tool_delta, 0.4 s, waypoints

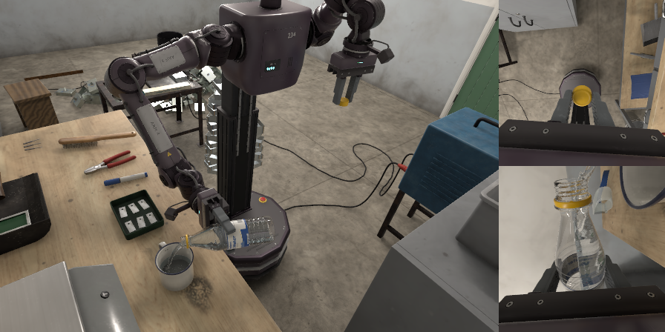R -10 588 460, 53 0 -85, 1 100 0, 62. L 274 372 771, 0 100 0, -91 0 -42, 30. Camera 718, 4 63 78, 100 -6 0

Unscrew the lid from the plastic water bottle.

R500502499498500495498 L500500500500500500495
